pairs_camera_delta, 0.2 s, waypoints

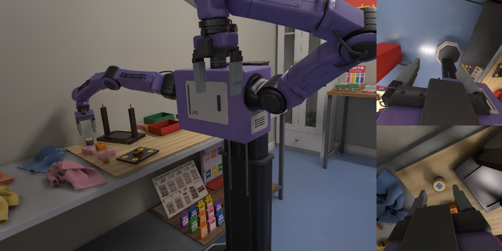R -572 35 1540, 8 96 28, 84 -21 49, 66. L 69 -87 639, 8 96 28, -70 -15 70, 94. Base. Camera 510, -8 -96 -28

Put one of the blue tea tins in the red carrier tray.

R: position x=+2 y=+29 z=+8 rotation rx=-0.3 ry=-0.1 rz=-0.1 | L: position x=+1 y=+0 z=+0
